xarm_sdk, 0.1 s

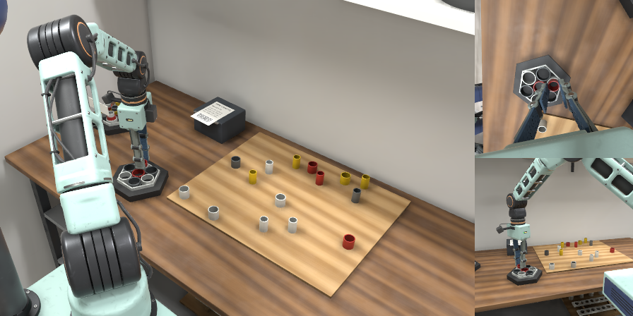R 433 396 62, 0 0 -100, 86 51 0, 26. Base. Camera -261 -518 907, 61 51 -60, 65 -76 1
arm.set_servo_cartesian([432.8, 395.7, 62.2, 179.9, 0.2, 120.8])
arm.set_gripper_position(160)
base.move(0.0, 0.0, 0.0)

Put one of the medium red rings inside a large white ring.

arm.set_servo_cartesian([432.0, 395.7, 62.2, 179.9, 0.2, 120.8])
arm.set_gripper_position(241)
base.move(0.0, -0.1, 0.0)
